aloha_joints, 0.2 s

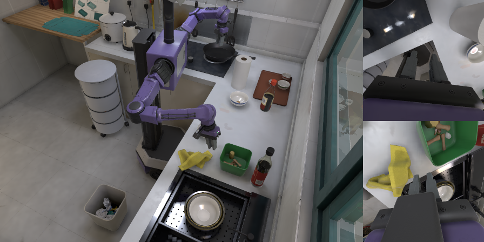R joints 125 103 62 113 45 102 90, 431 -521 938, 26 -10 -96, 90 -33 28, 16. L joints 152 85 60 132 -10 -141 -31, 330 312 1080, 0 0 -100, 71 -70 1, 30. Torso joints 711. Base. Camera 461 -1331 1899, -17 69 -70, 97 25 2
[2.649, 1.480, 1.042, 2.297, -0.177, -2.456, -0.532, 0.32, 2.177, 1.799, 1.080, 1.965, 0.786, 1.774, 1.563, 0.17, 0.711, 0.000, 0.000, 0.000]

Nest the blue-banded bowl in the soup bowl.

[2.649, 1.481, 1.042, 2.297, -0.177, -2.456, -0.533, 0.32, 2.197, 1.718, 1.054, 2.090, 0.852, 1.766, 1.586, 0.17, 0.711, 0.000, 0.000, 0.000]
